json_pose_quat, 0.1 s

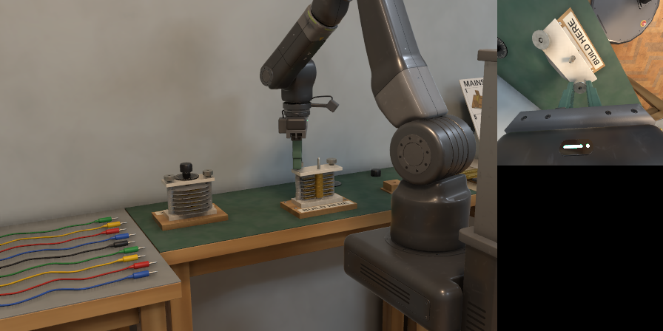R 486 61 122, 0 0 -100, -86 51 0, 22. Base. Camera -826 749 494, 89 -38 -25, -40 -92 -3
{"arm": {"position": [0.486, 0.061, 0.122], "rotation": [0.001, -0.495, 0.869, 0.002], "gripper": 0.022}, "base": [0.000, 0.000, 0.000]}

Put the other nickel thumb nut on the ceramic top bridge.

{"arm": {"position": [0.487, 0.060, 0.120], "rotation": [0.001, -0.278, 0.961, 0.001], "gripper": 0.032}}
